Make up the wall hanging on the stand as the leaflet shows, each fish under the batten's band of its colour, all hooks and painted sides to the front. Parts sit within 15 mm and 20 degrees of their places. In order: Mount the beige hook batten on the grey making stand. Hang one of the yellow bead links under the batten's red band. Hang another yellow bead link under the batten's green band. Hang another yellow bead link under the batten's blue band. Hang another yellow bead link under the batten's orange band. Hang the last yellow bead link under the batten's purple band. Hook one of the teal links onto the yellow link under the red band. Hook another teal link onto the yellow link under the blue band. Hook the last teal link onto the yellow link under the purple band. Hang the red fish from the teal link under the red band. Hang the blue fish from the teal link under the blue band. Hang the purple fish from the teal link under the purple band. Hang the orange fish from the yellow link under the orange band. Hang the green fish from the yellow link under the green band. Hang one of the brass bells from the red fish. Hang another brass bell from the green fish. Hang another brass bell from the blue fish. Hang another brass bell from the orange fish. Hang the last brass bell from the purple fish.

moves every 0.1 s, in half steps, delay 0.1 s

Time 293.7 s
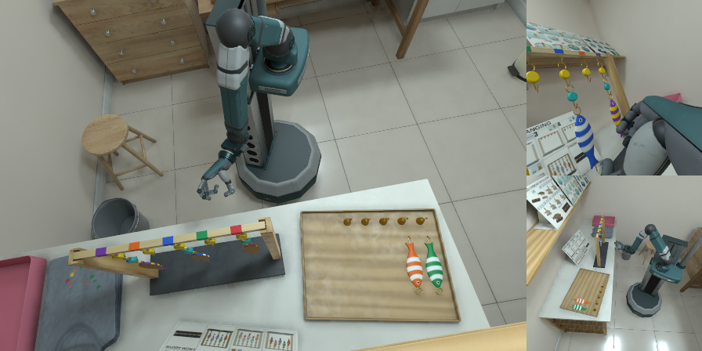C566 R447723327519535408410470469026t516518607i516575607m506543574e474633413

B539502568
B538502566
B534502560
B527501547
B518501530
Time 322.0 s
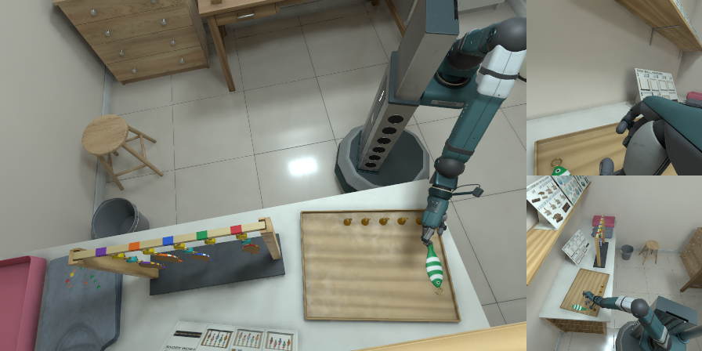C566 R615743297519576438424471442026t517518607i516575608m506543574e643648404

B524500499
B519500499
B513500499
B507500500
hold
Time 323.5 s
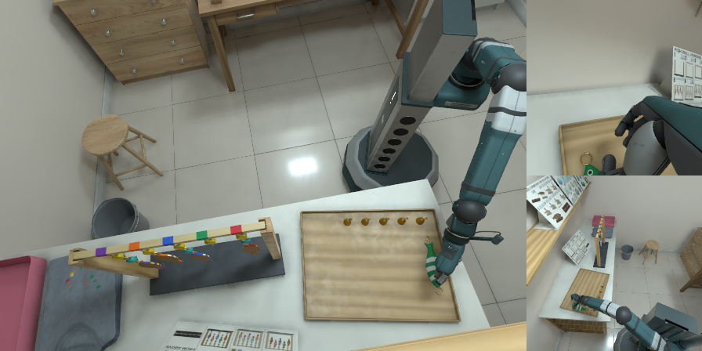C566 R622756269525591466428494430017t516524605i517568606m506543573e652667385

R493544464510496500500
R494538482504498500500t500499501
R498522494
hold
hold
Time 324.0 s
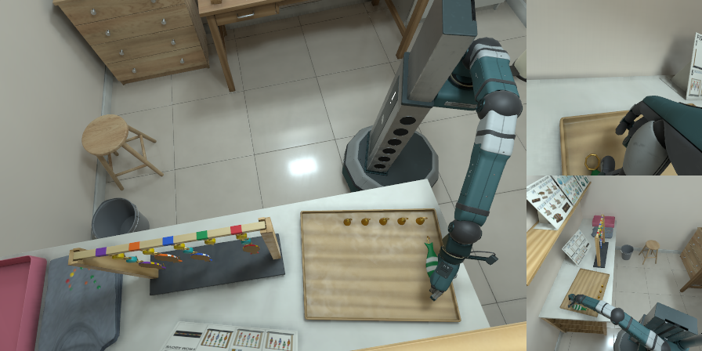C566 R621765263527593474430500428022t516521607i517573607m506543574e650684377

hold
R508516492
R516534484500498500500
R518548484500496500500
R512550490
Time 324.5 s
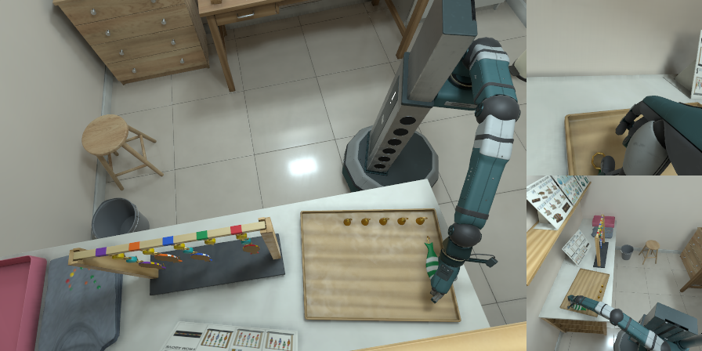C566 R622768261527593474431500428022t516521607i517573607m506543574e650688376

R506544496
R502534498
R500524498
R500516500
R500508500
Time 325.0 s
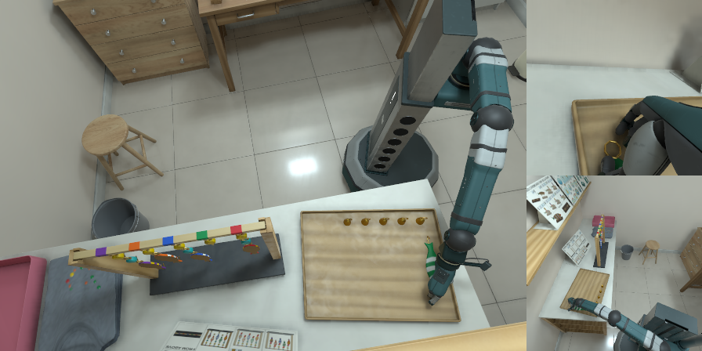C566 R624779260527593474431500427022t516521607i517573607m506543574e650696374

hold
hold
Rt501505500i501495500
hold
Ri501495500
Ri500495500
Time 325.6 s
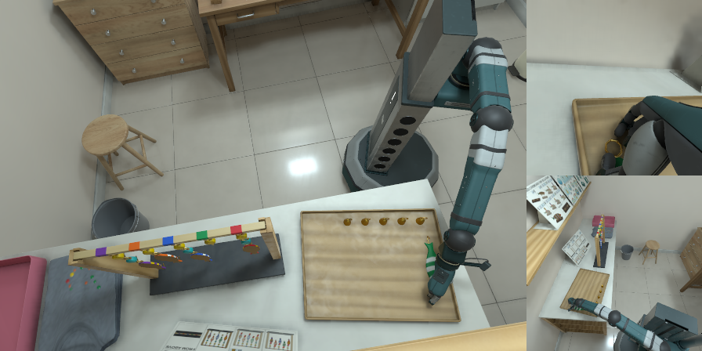C566 R624780260527593474431500427016t517525606i517568607m506543574e650696374

Ri500496500
Rt500502500i500495500
Rt500503500i501495500
Rt500504500i501495500
Rt499500500i500499500
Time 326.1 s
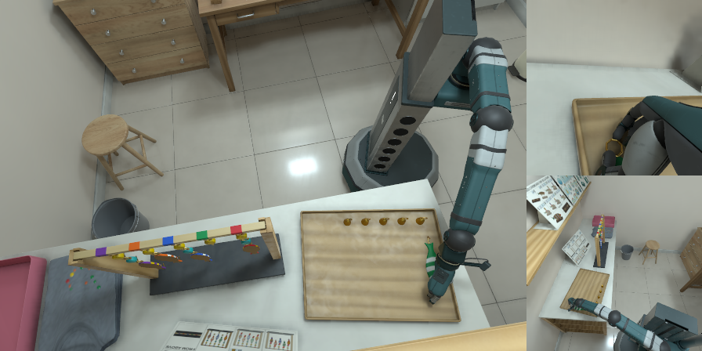C566 R624780260527593474431500427011t518527606i518562608m506543574e650696374

Rt499502499i500498499m500500499
Ri500498498m500500497
Rt500504499i500496499
Ri501496499m500500497
Rm500500497
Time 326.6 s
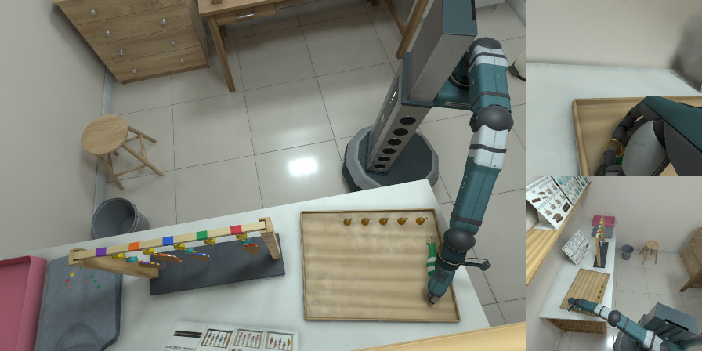C566 R624780260527593474431500427009t518528606i518562607m506543572e650696374

Rm500500497
R498500500498500500500m500500497
R496494500494502500500i500495498
R494484502490504500500i500496498m500500497
R492472502484506500500m500501498
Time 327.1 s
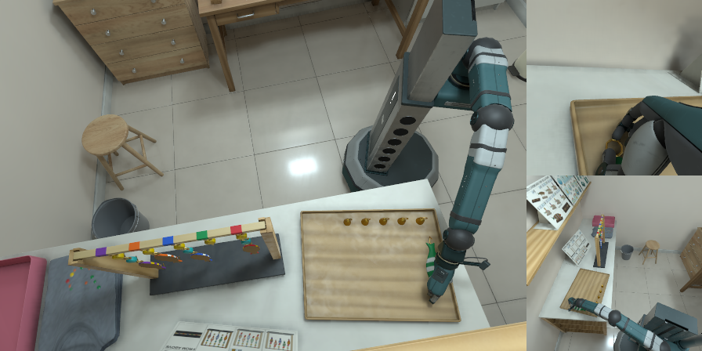C566 R623779260527592471431498428008t518530607i518562608m506543567e650695374

R492462506478508500500t499500499i500497498
R490452510470508499500m500500501
R492444514466508501500m500500502
R492442516464508501500
R492444518464506501500
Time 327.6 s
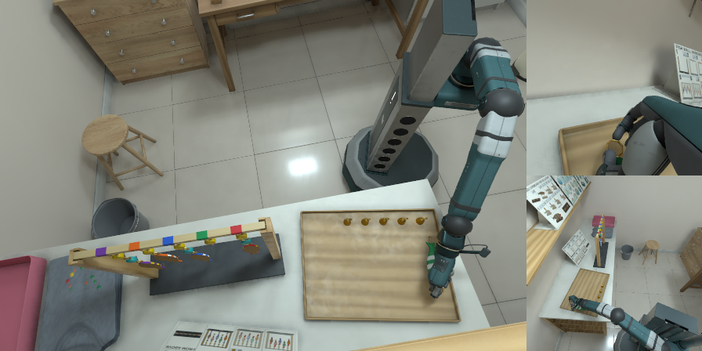C566 R621768261524584451426482435009t518529606i518562608m506544566e650683378

R494444522462506503500
R496446528462506503500
R497448532462504503500
R499450534462504503500t500501499
R501452536462504503500t500502499
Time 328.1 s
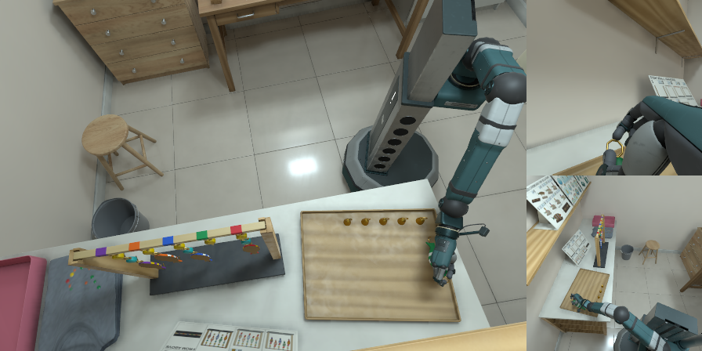C566 R619752267518563424424459449009t518529606i518562608m506544567e650673383

R501456540462502503500
R503458544462502503500m500500499
R505462548462502503500
R507468552462500503500
R507474554462500503500
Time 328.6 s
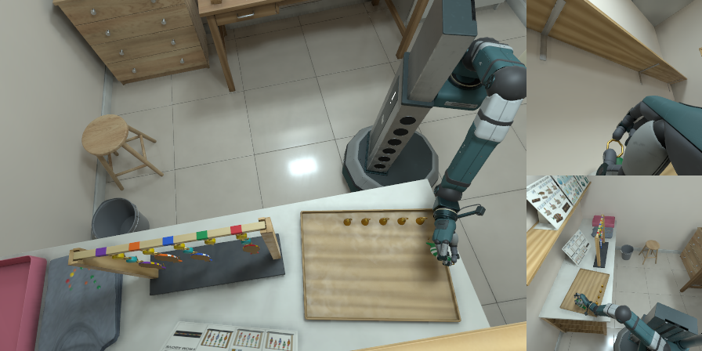C566 R620738279513531406426440470009t518530606i518562608m506544566e649669385

R507478554462500505500
R507476556460500505500
R507472558460498503500
R509464558462498503500
R509452558462498505500
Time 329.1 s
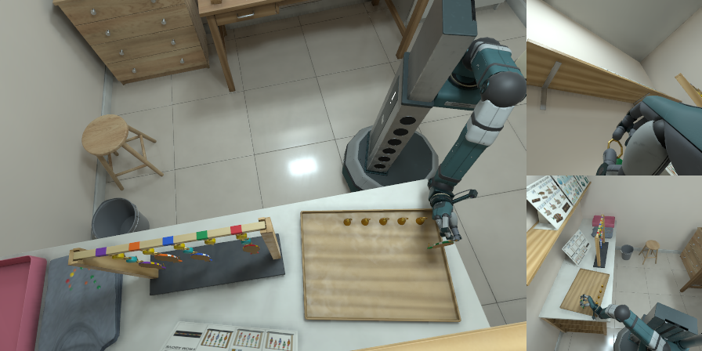C566 R622730293513501401429431490008t518530606i518562607m506544566e647673384

R505440536470496503500
R500430496
R497432462t500500499
R495444444500498500500i500498500m500500501
R493460444502498500500
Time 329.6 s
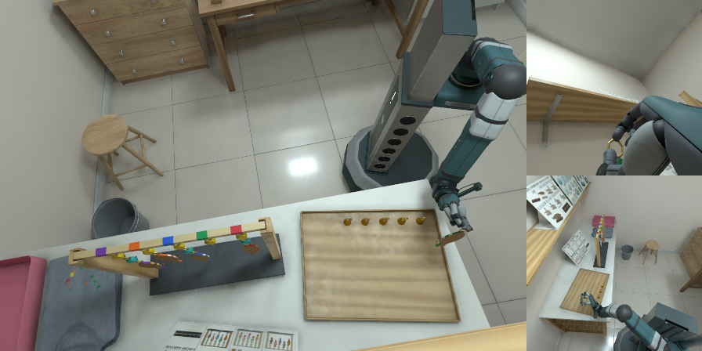C566 R623712296515482403431428503008t518530606i518562607m506544566e648668386

R495472454
R497482470m500500501
R496492488502500500500
R498498498t500502500i500497499
hold
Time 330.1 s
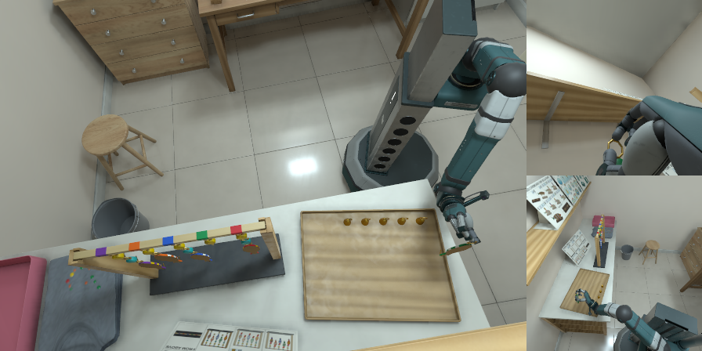C566 R622707287516483403431428501009t518529606i518561608m506544568e649667386

hold
hold
R500500500
B497500499
B491500499
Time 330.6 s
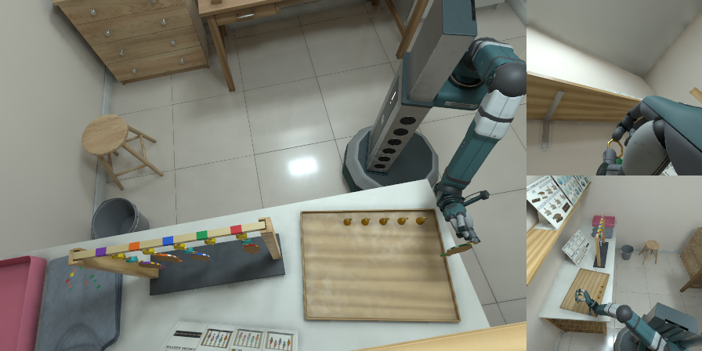C566 R622707287516483403431428501008t518530607i518561608m506544568e649667386

B484500500
B477500500
B470500500
B464500500
B459500500
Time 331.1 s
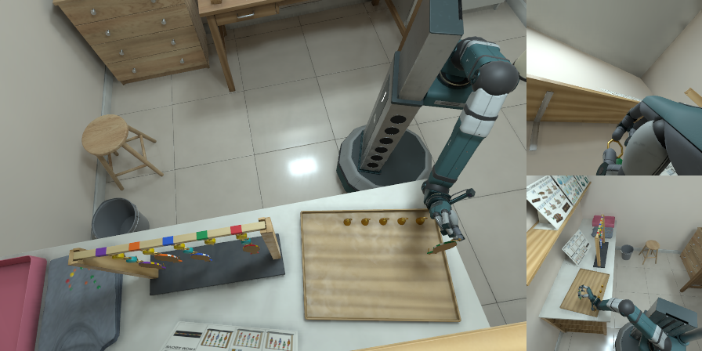C566 R610707290516483403431428501008t518530607i518561608m506544568e640667388

B453500500
B448500500
B443500500
B438500500
B435500500
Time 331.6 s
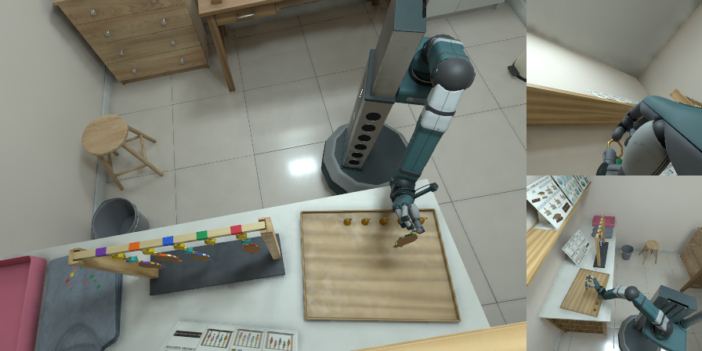C566 R584707295516483403431428501008t518530607i518561608m506544568e614667394

B432500500
B430500500
B427500500
B426500500
B425500500
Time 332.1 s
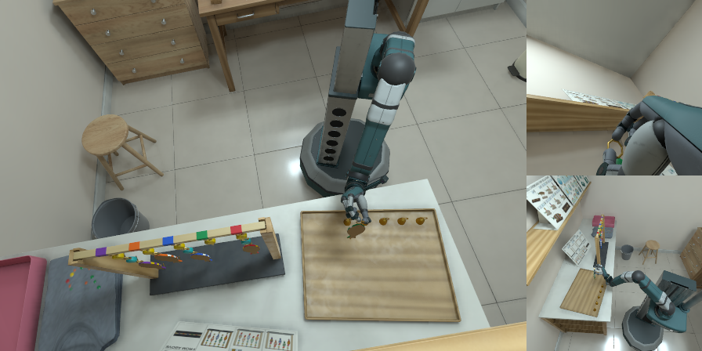C566 R547707303516483403431428501008t518530607i518561608m506544568e579667401

B425500500
B426500500
B427500500
B429500500
B432500500
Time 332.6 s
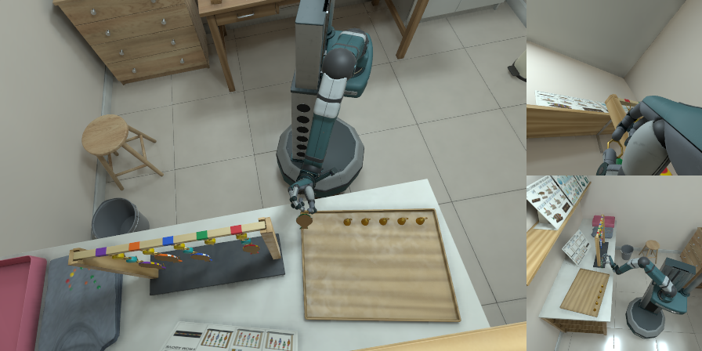C566 R509707312516483403431428501008t518530607i518561608m506544568e540667410

B435500500
B438500500
B443500500
B447500500
B452500499
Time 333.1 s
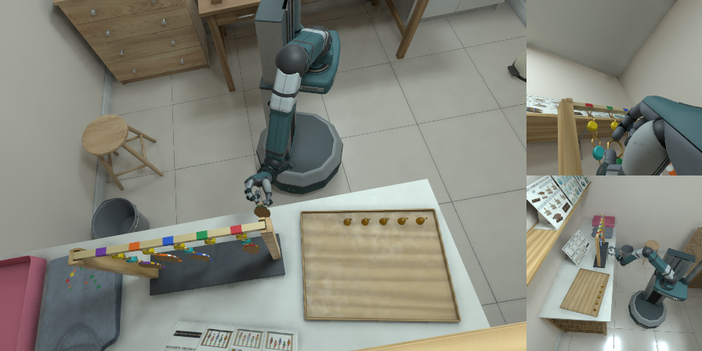C566 R476707319516483403431428501008t518530607i518561608m506544568e507667417

B458500499
B464500500
B471500500
B477500500
B483500500
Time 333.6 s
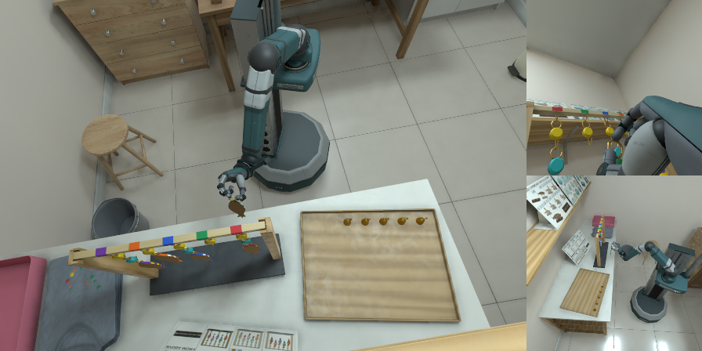C566 R457707323516483403431428501008t518530607i518561608m506544568e486667421

B490500500
hold
hold
hold
hold
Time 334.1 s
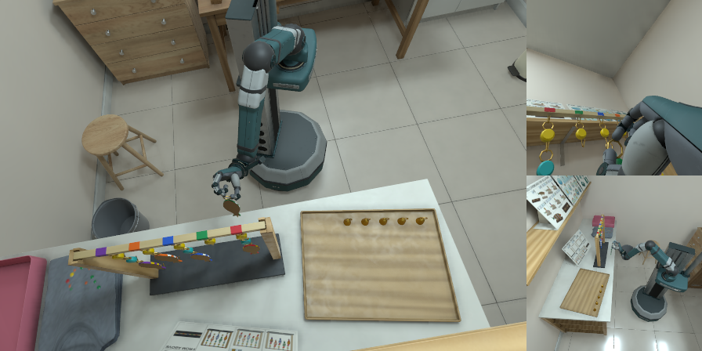C566 R454707323516483403431428501008t518530607i518561608m506544568e481667422

hold
hold
R496486486
R493470470498500500500
R491454454
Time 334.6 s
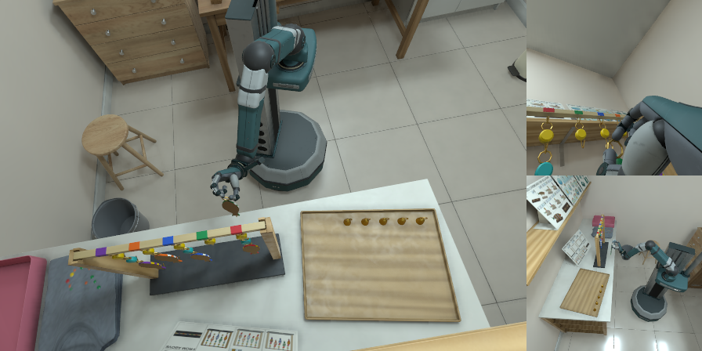C566 R453706322516483403431428501008t518530607i518561608m506544568e481667423

R489446444498498500500
R487440438496498502500
R487440436
R489450438498498500500
R493462446498498500500t501501499
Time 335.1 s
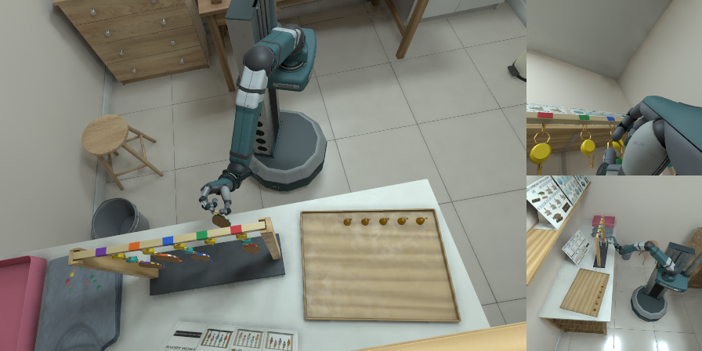C566 R450692307517481403432427502008t518530607i518561608m506544568e482669421

R497478456i501496498
R501490466500498500500m500500499
R502496480
Rt499501499i500497499
hold
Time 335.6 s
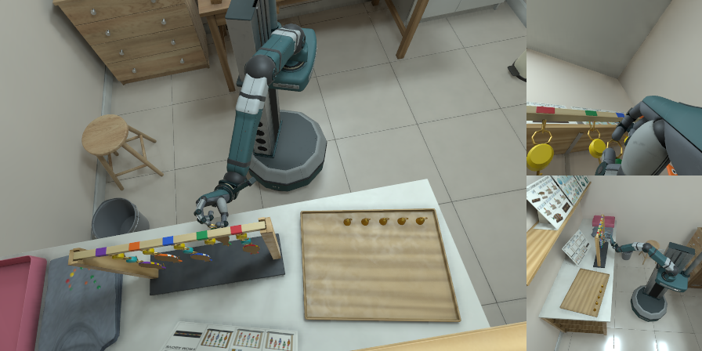C566 R450687296519480404431427502008t519530607i518561608m506544567e482676417

Rm500500501
hold
hold
R498500496506502500500
R498500490514504500500
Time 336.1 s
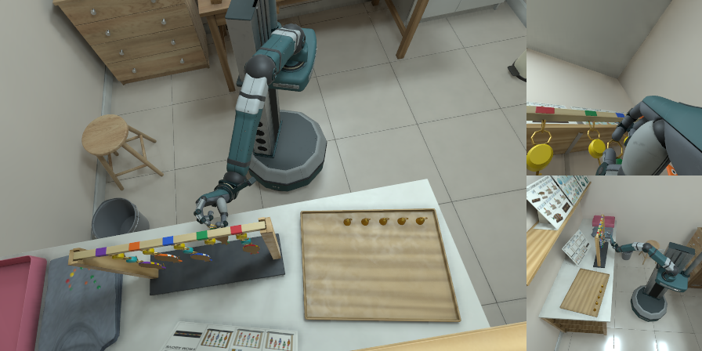C566 R449687296519480404431427502008t518530607i518561608m506544568e482676417

R500500480516504500500
R503500470514502500500
R505502470510500500500
R504502476
R502502482
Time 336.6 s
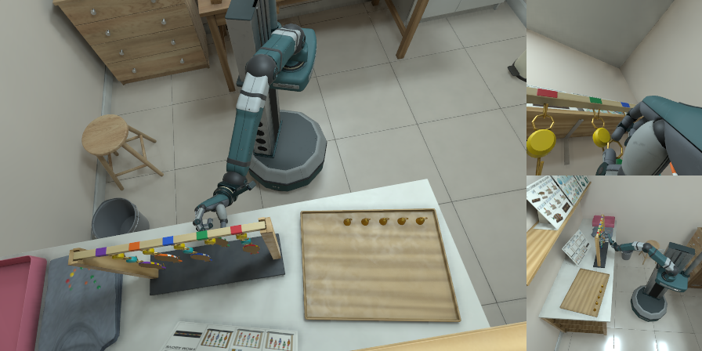C566 R449687290517491402431427495008t518530607i518561608m506544568e483675417

R502506484
R502512488500500500500
R502514490
R502514492
R502514496500500500500
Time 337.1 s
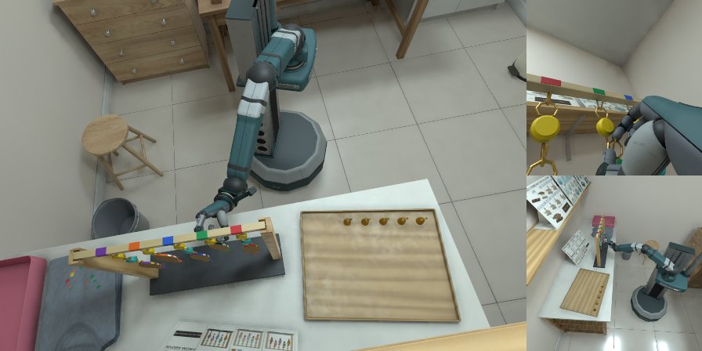C566 R450690286518491402432427494008t518530607i518561608m506544568e482680415

R500508498
R500504500
hold
hold
hold
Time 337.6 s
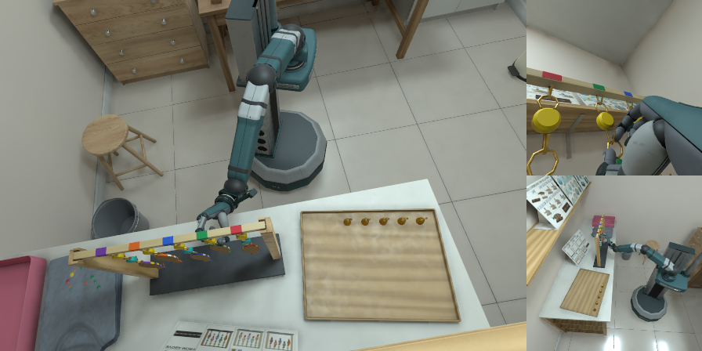C566 R450692286518491402432427494008t518530607i518561608m506544568e482682414

hold
Ri500499499
Rt501500500i500499500
Rt500498500i500502500
Rt499495500i499504500
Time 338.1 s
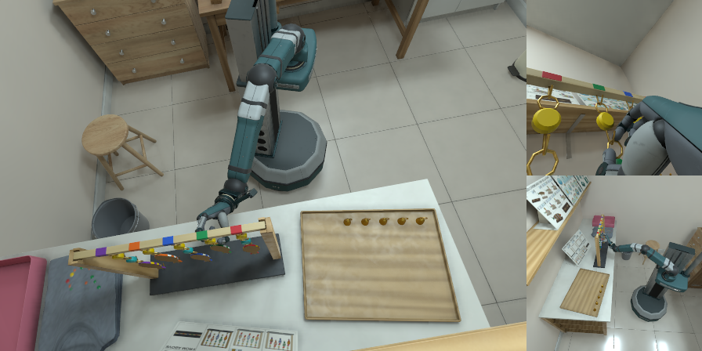C566 R450692286518491402432427494008t518530607i518561608m506544568e482682414

Rt498489499i498513499m500500502
Ri498513500m500500504
Rt499494500m500500505
hold
R500500506i500500499m500500502
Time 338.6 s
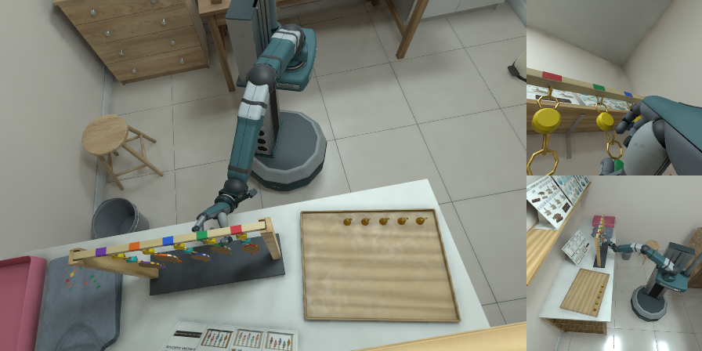C566 R450692286518491402432427494026t516519606i516576608m506544572e482682414

R500502514m500500501
R496504528m500500501
R493504542500502500500
R491504548500504500500
R491502544
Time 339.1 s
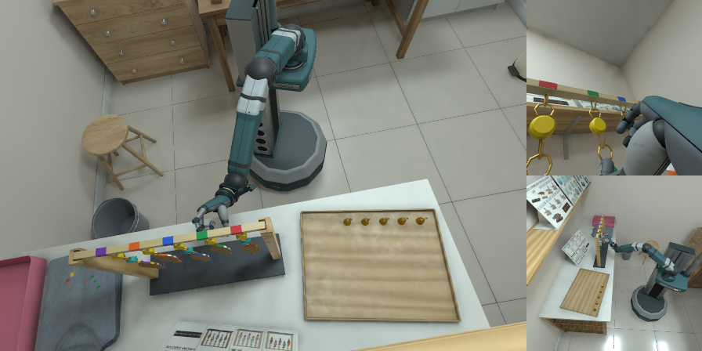C566 R449692293517491402432427495026t516518607i516575607m506544574e482677417

R493502530
R498502514
hold
hold
hold
Rt500499501i500501502
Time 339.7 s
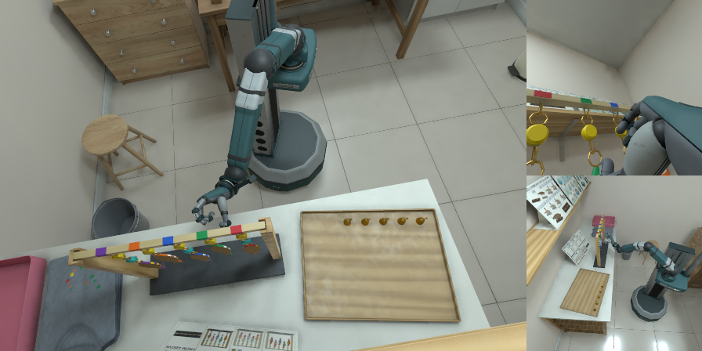C566 R448693298516491402431427496026t516518607i516575607m506544574e482672420

Rt501495508i499507510
Rt503486515i498519516
Rt498476515i499524513
Rt499476508i501518506
Rt498485501i501507501
Rt499494499i500504499
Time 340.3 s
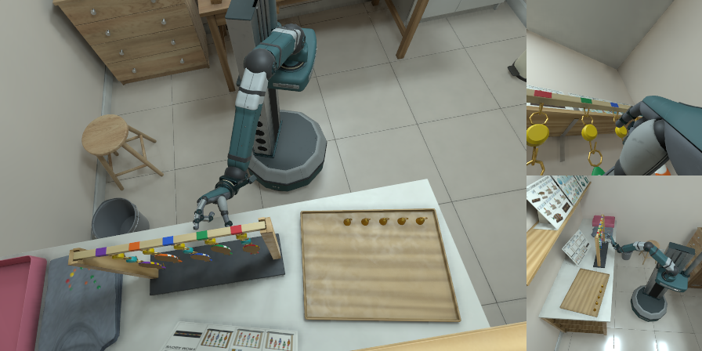C566 R448693298516491402431427496063t516495624i515601624m506544574e482672420

Rt499497499i500503499
hold
hold
R514512512504498498500t500510501i500490502
R532526527510496496500t500517502i500482502
R547538541516494494500t500515501i500484501
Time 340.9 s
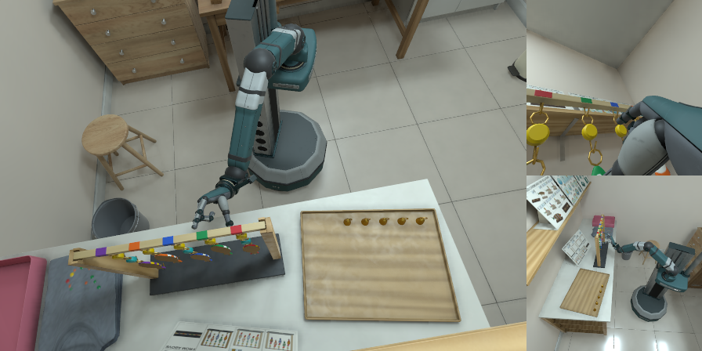C566 R448693298516491402431427495072t515488623i515605624m506544574e482671420

R557548547522492492500t500512500i500488500
R565554551526492490500t500512500i500488500
R571558553528490490500t500513500i500488500
R573560553530490491500t500512500i500488500
R573560551532490491500t500509500i500495500
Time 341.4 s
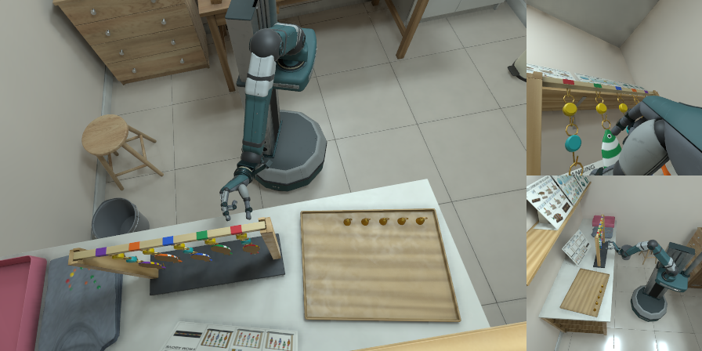C566 R463706310521508403427435479037t515511625i515581625m506544574e488659427

R573560549534490491500t500498500
R573560549534490491500t501506499i501491499m500500499
R573560549534490493500t500503500i500497500m500500501
R573562549536488493500t501512498i501489498m500500499
R573562547536488495500t499501500i499502500m500500501
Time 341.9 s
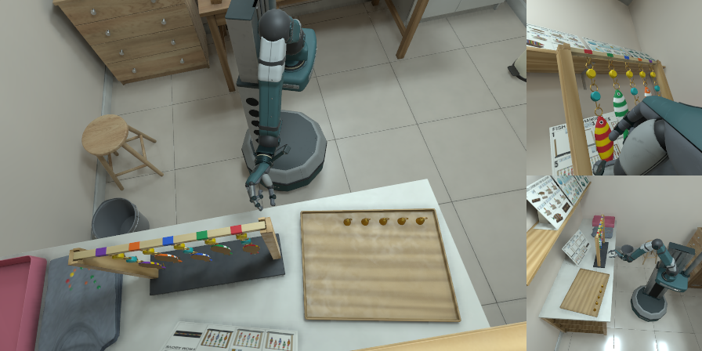C566 R483725325533535412425454454019t516522624i516568625m506544574e496650434

R573560547536488495500
R573560547536488493500
R571560549536488493500
R569558549534488495500
R567556549532488495500
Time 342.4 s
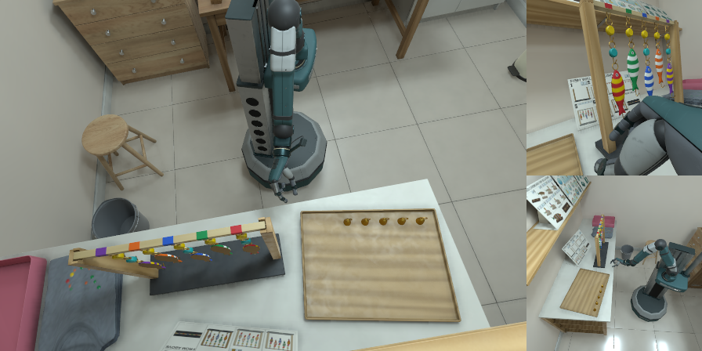C566 R501740336543556429427475436018t515523624i515570625m506544574e502645438

R561550545528490496500
R551542541524492496500
R539532533518494496500
R530524525514496498500
R518512512
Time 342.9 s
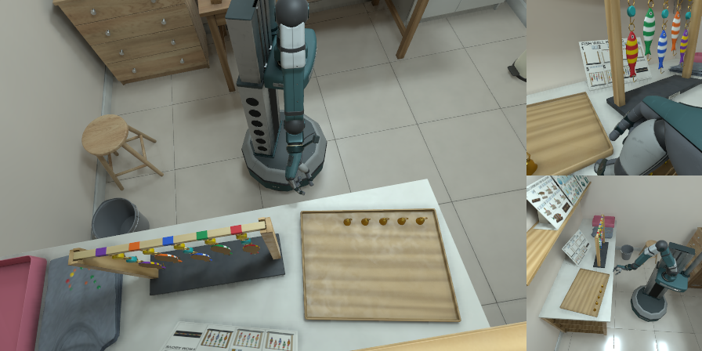C566 R517755349552569450433497426019t515523624i515570625m506544574e507644440

hold
R502500500502500500500
hold
R502500500500500500500
hold
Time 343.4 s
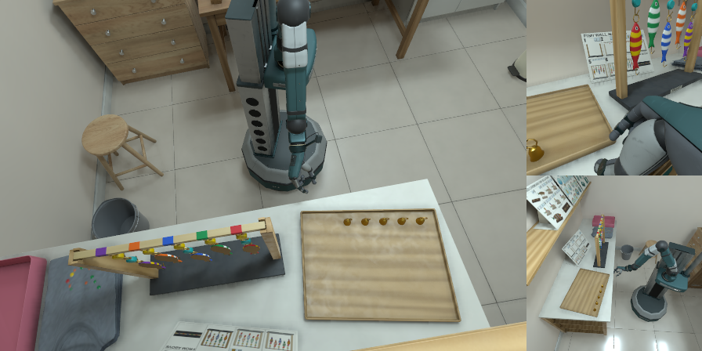C566 R520757351553571453434500425019t515523624i515570625m506544574e508644440

hold
B507500497
B519500491
B533500483
B545499477
R498500500 B554499473
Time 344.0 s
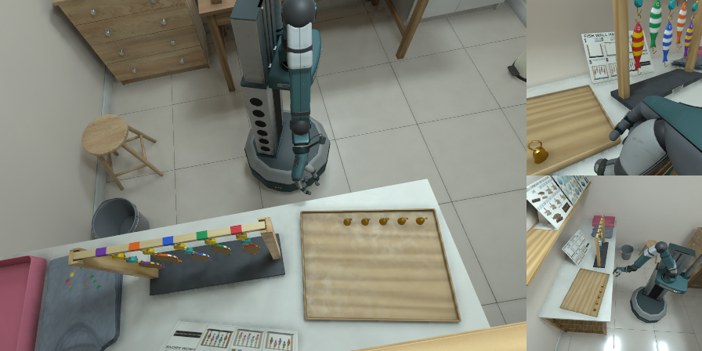C566 R522757350552571452432500426019t515523624i515570625m506544574e514644438

B560498471
B563498469
B563498470
B560499473
B553499475
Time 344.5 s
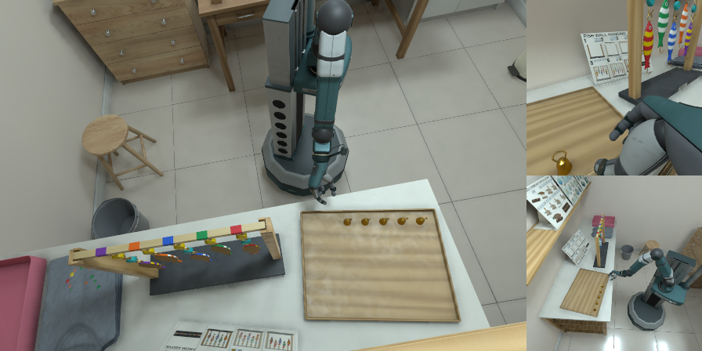C566 R538757338546571446424500435019t515523624i515570625m506544574e538644428

B543499479
R498500500 B530499484
R500500500 B516500492
hold
hold
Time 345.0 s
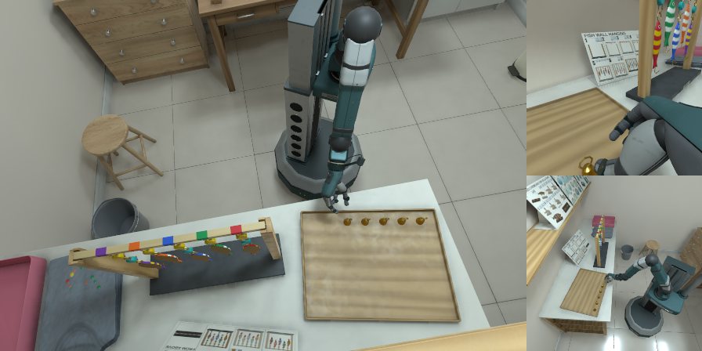C566 R547757330542571444420500440019t515523624i515570625m506544574e553644420

hold
hold
R510512488500498500500
R518524478500496500500
R529538470500494500500
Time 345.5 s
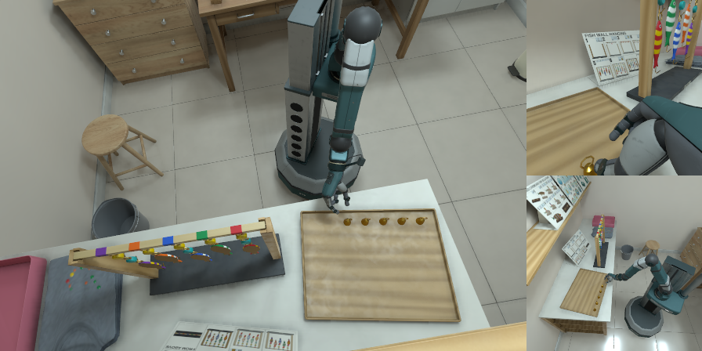C566 R547757330543571444420500439019t515523624i515570625m506544574e553645419

R531546469500494500500
R524548476500494500500
R516546484
R506536494
R502526498
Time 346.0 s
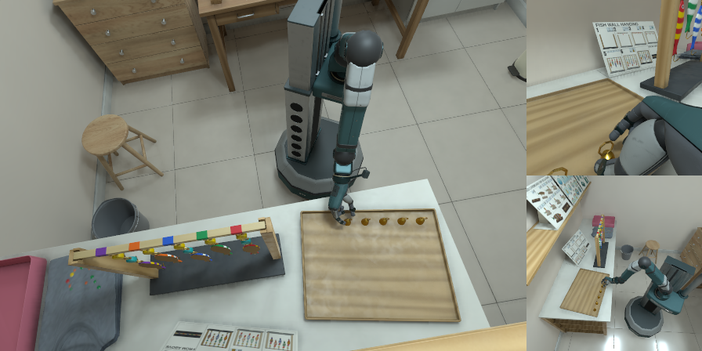C566 R553769323545571446424500436019t515523624i515570625m506544574e554654408

R500520500
R500516500
R500510500
hold
hold
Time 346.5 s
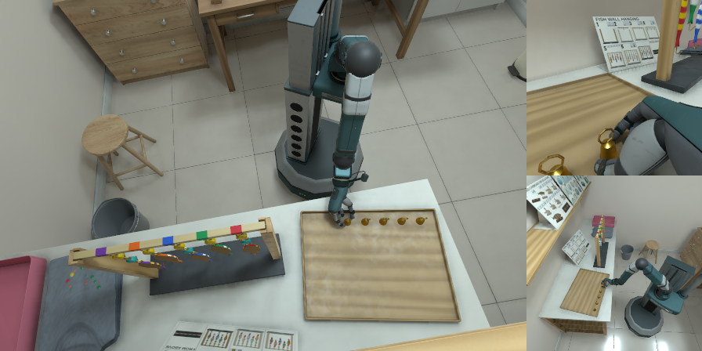C566 R554774323546571446424500435019t515523624i515570625m506544574e554658404

hold
Rt500505500i500496500
hold
Ri500496500
Rt500504500i500496500
Rt500504500i500496500
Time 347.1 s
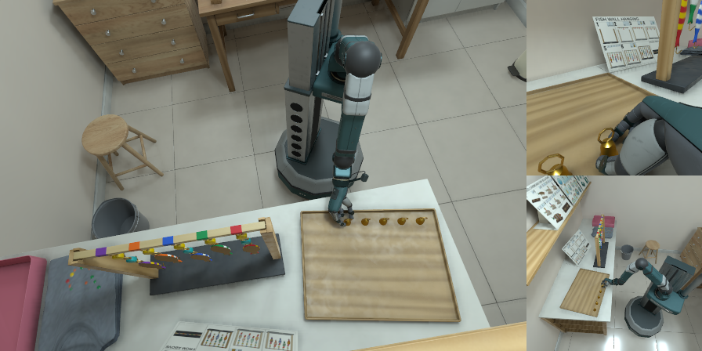C566 R554774323546571446424500435013t515528624i515567625m506544574e554658404

Rt500504500i500496500
Rt500499500i500499500
Rt500503499i500496499m500500499
Rt500508498i501492498m500500497
Rt501510497i502491497
Rm500500497
Rt501510497i501490497m500500497
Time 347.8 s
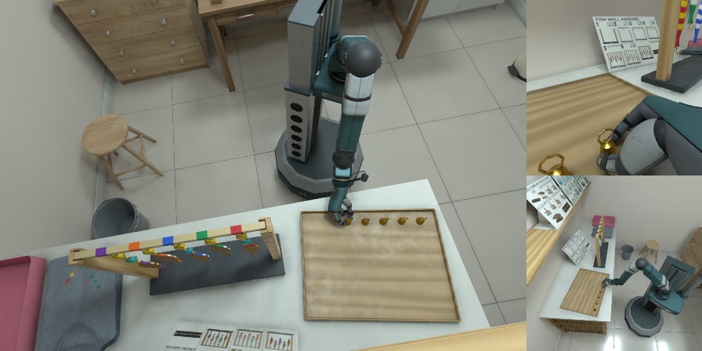C566 R554774323546571446424500435008t515531624i515563625m506544572e554658404

Rm500500497
Rm500500497
Rm500500497
R500494500t501509498i502491498m500500497
R500482500i501492498m500500497
